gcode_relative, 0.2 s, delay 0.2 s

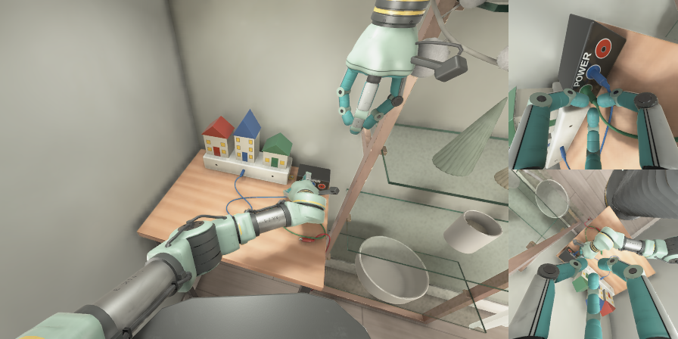R 446 -207 408, 0 -1 -100, 0 100 -1, 19, tips 0 -19 147, 14 8 147, -14 9 147. L 623 -194 38, 81 -17 -56, -52 -64 -56, 14, tips 0 15 133, 13 -8 133, -13 -7 132. Base. Head -2 43. Camera 109 -5 611, 73 -3 -68, -4 -100 0

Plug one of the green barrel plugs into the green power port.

T1 G91 G1 X0.0 Y0.0 Z0.0 A0.0 B0.0 C0.0 S3.1
T1 M100 (thumb) 0.0 1.6 0.4
T1 M100 (index) -1.5 -1.8 0.4
T1 M100 (middle) 1.4 -0.8 0.8
T2 G91 G1 X-7.4 Y2.2 Z7.5 A0.6 B0.0 C-0.5 S27.4
T2 M100 (thumb) 0.0 6.8 -0.8
T2 M100 (index) 4.3 -3.1 0.0
T2 M100 (middle) -6.5 -4.3 -0.5
